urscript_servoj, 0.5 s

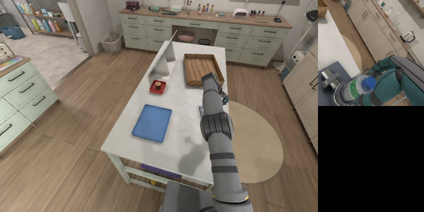R joints -21 65 -28 44 -12 66 83, 659 2 948, 0 0 -100, 37 -93 0, 51, tips 12 6 105, 17 69 105, 2 70 105. Torso joints 584. Base. Head 16 48. Camera 17 180 1554, 64 18 -74, 27 -96 0
servoj([-0.3633, 1.1431, -0.4859, 0.7652, -0.2152, 1.1437, 1.4467])
rq_move(94)
set_thumb([0.012, 0.006, 0.105])
set_index([0.017, 0.069, 0.105])
set_middle([0.002, 0.070, 0.105])
set_torso([0.584])
set_base([0.000, 0.000, 0.0000])
set_head([0.2784, 0.8369])

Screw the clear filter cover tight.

servoj([-0.3729, 1.1098, -0.4807, 0.8291, -0.2251, 1.0832, 1.4089])
rq_move(50)
set_thumb([0.012, -0.001, 0.105])
set_index([0.018, 0.079, 0.106])
set_middle([0.002, 0.079, 0.106])
set_base([0.000, 0.000, 0.0001])
